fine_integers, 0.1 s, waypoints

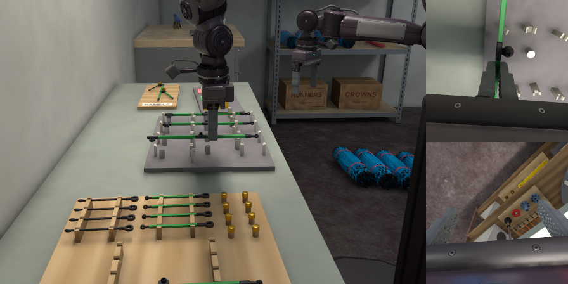R 352 -148 81, 0 0 -100, 0 100 0, 110. L 291 400 84, 0 0 -100, 66 -75 0, 5. Base. Camera -298 1130 412, 59 -73 -35, -78 -63 0
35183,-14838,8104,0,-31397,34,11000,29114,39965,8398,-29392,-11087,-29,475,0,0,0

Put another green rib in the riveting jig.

35176,-14866,8131,1,-31405,14,11000,32301,35086,8409,-29229,-11493,-14,0,1,-8,2
